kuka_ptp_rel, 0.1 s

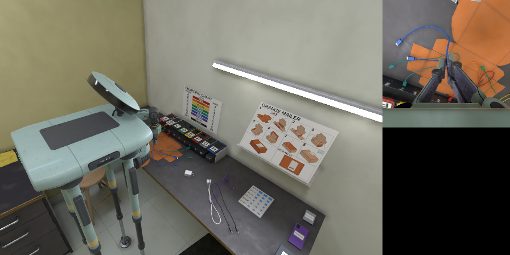R joints -106 99 71 136 -111 -96 -60, 478 180 906, 1 -1 -100, -45 89 -1, 2. Torso joints 613. Base. Camera -204 -777 1808, 63 56 -55, 70 -71 8

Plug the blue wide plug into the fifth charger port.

PTP_REL {A1 -2.07, A2 -1.72, A3 2.51, A4 0.34, A5 3.05, A6 0.22, A7 2.32}
GRIP(0.1)
